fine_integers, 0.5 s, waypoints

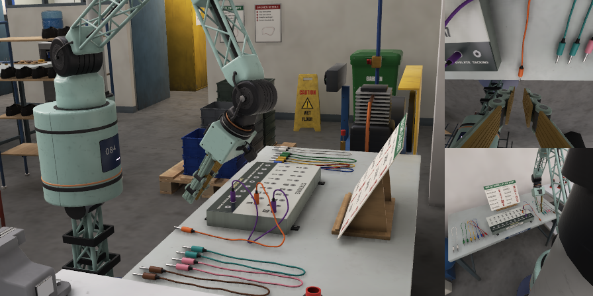R 608 -337 125, -57 10 -82, -18 -98 0, 21. Base. Camera 1190 -1621 633, -35 90 -26, 94 35 -4
60779,-33704,12477,-29370,2625,9278,2081,0,0,0

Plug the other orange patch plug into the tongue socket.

60656,-33705,5644,-27487,2352,13429,2081,2,1,-1
